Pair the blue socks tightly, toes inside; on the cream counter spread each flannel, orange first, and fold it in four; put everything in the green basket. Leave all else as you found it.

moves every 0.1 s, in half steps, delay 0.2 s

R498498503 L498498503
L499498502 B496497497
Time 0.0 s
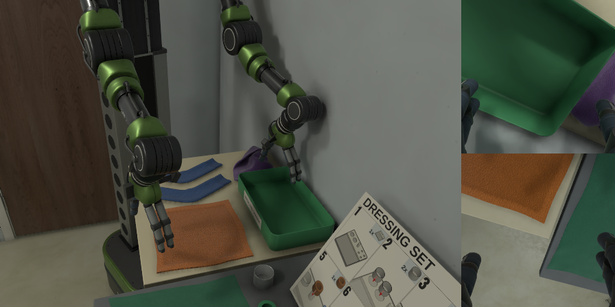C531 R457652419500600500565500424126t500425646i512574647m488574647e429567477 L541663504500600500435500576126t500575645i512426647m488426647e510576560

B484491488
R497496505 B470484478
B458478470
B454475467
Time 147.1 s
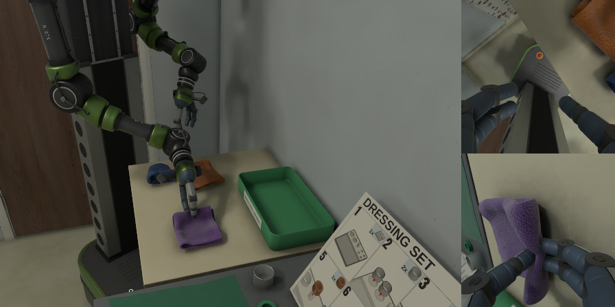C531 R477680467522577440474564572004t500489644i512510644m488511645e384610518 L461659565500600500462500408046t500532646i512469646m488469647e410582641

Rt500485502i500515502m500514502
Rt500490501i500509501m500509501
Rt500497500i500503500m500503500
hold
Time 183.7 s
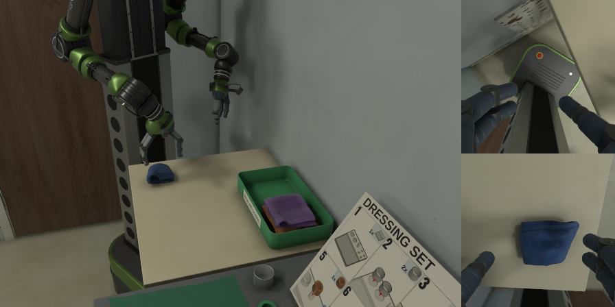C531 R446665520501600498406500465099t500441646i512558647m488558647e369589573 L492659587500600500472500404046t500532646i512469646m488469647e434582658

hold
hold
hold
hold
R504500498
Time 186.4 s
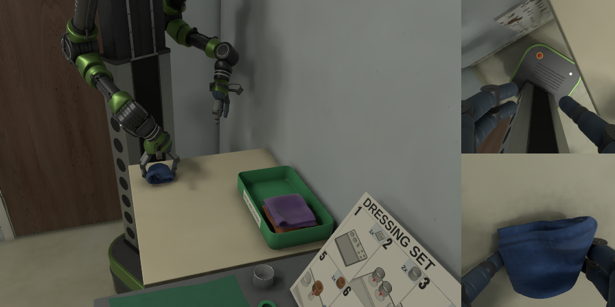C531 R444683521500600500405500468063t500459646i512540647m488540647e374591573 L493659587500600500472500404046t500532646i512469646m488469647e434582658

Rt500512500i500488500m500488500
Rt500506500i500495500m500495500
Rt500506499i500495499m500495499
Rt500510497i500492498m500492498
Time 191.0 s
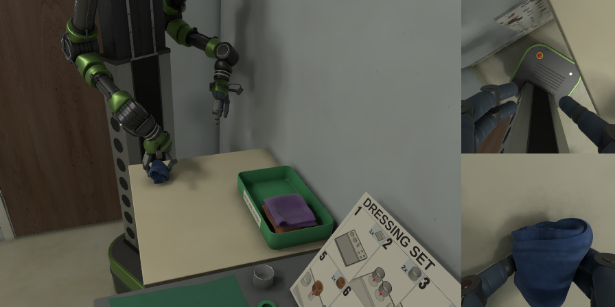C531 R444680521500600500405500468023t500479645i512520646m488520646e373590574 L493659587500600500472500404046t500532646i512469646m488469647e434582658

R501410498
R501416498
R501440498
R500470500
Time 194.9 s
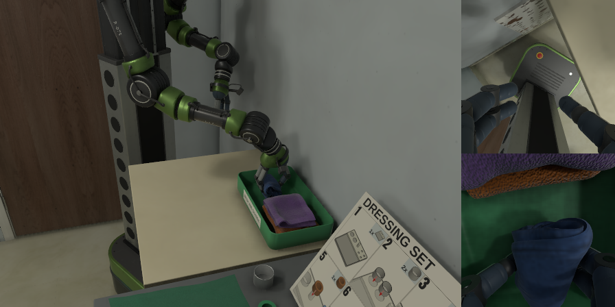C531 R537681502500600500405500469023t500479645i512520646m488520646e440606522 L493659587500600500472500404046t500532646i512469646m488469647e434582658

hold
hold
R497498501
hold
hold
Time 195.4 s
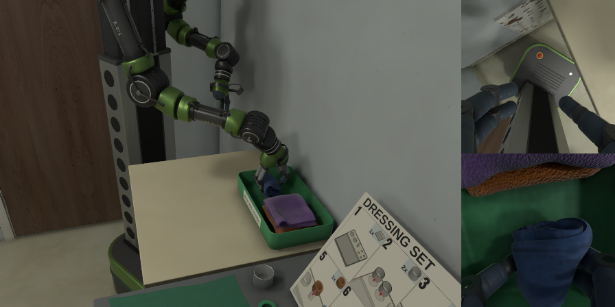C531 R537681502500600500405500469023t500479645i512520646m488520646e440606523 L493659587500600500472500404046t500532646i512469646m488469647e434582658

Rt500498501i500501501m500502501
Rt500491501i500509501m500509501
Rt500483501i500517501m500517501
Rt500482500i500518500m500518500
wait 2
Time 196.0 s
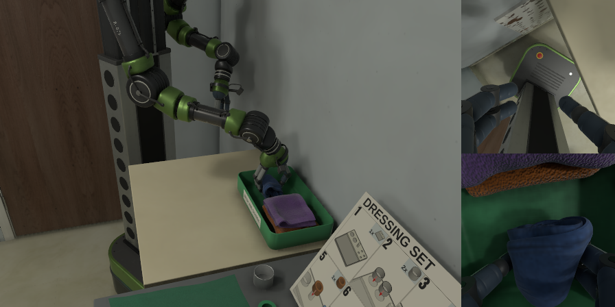C531 R537681502500600500405500469050t500466646i512533647m488533647e440606523 L493659587500600500472500404046t500532646i512469646m488469647e434582658

hold
hold
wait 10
R499486502
R499464502
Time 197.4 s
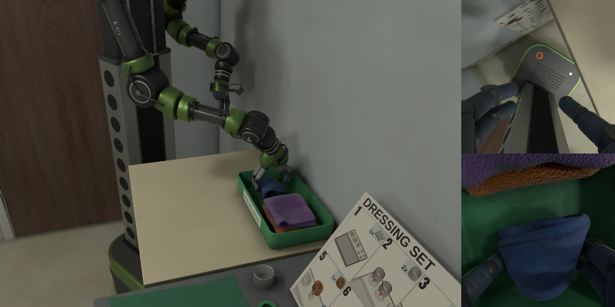C531 R537681502500600500405500469063t500459646i512540647m488540647e440606523 L493659587500600500472500404046t500532646i512469646m488469647e434582658

R497438501
R497418501
R492408502
R481406504
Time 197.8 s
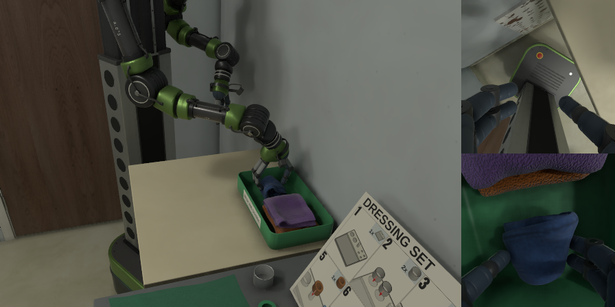C531 R537672502500600500405500469063t500459646i512540647m488540647e438607523 L493659587500600500472500404046t500532646i512469646m488469647e434582658

R459412511
R433420517
R408430522
R393434526
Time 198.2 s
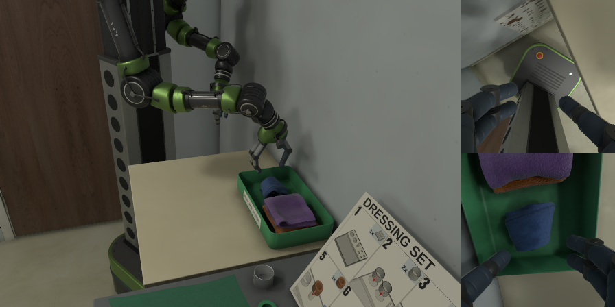C531 R531657504500600500405500469063t500459646i512540647m488540647e432608525 L493660587499600500472500404046t500532646i512469646m488469647e434582658

R385436526
R384436528
R405448522
R442470514
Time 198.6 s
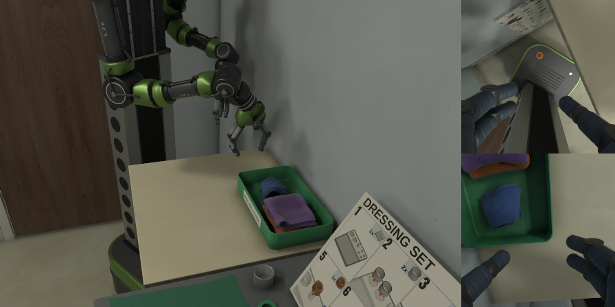C531 R512646508501600500405501469063t500459646i512540647m488540647e416610530 L493659587500600500472500404046t500532646i512469646m488469647e434582658

hold
hold
hold
hold
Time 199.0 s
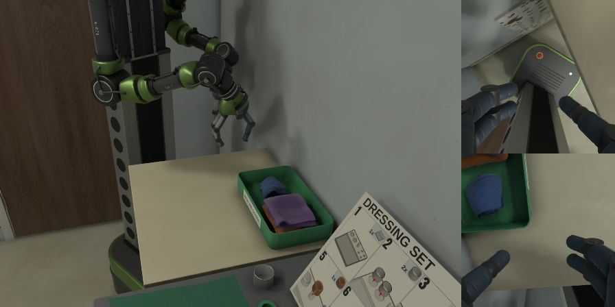C531 R505642510500600500405500469063t500459646i512540647m488540647e410610532 L493659587500600500472500404046t500532646i512469646m488469647e434582658

hold
hold
hold
R500500500
hold
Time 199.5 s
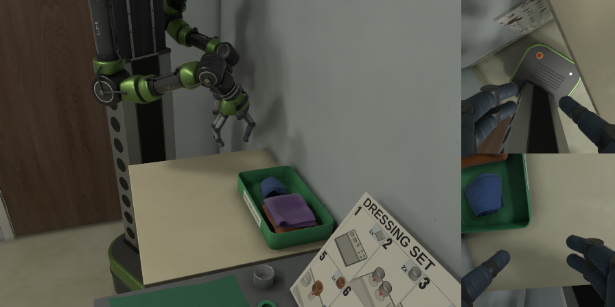C531 R505642510500600500405500469063t500459646i512540647m488540647e411610532 L493659587500600500472500404046t500532646i512469646m488469647e434582658

hold
hold
hold
hold
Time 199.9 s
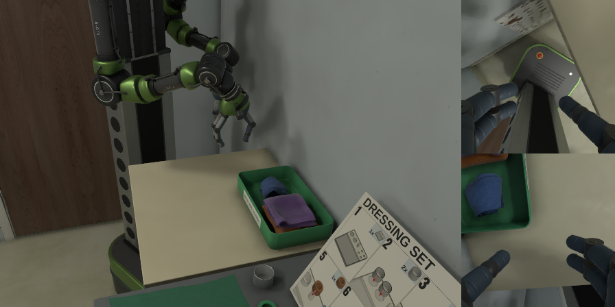C531 R505642510500600500405500469063t500459646i512540647m488540647e411610532 L493659587500600500472500404046t500532646i512469646m488469647e434582658

hold
hold
hold
hold
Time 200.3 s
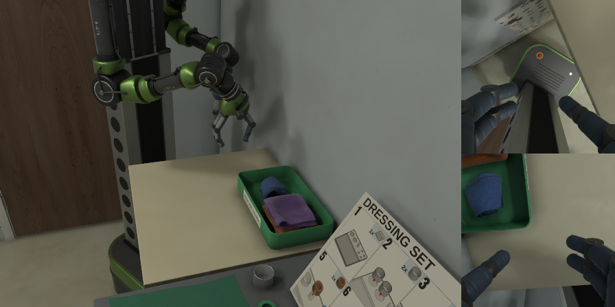C531 R505642510500600500405500469063t500459646i512540647m488540647e411610532 L493659587500600500472500404046t500532646i512469646m488469647e434582658

done
